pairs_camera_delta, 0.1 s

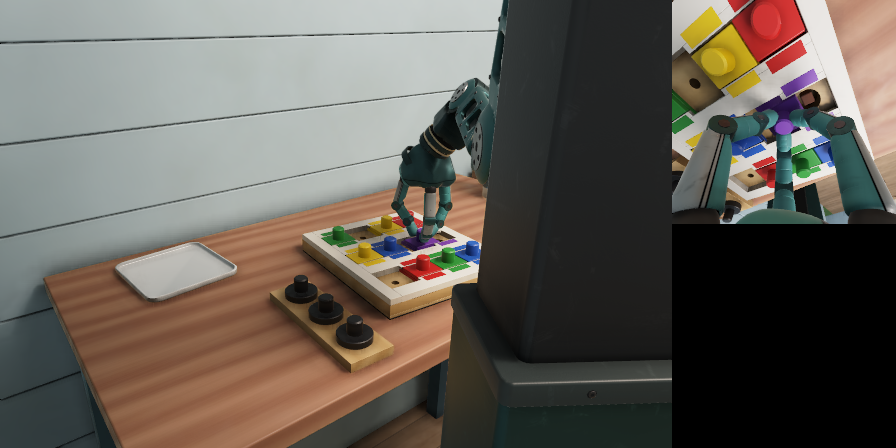R 157 13 921, 0 93 38, 87 19 -46, 16, tips 0 -17 151, 14 8 151, -14 8 151. Base. Camera 411, 0 -93 -37

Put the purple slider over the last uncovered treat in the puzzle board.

position x=+22 y=-6 z=+12 grip=-15 thumb thumb_x=+0 thumb_y=+13 thumb_z=-7 index index_x=-18 index_y=-10 index_z=-11 middle middle_x=+17 middle_y=-10 middle_z=-10 | base forward=+0 left=+0 turn_left=+0.0
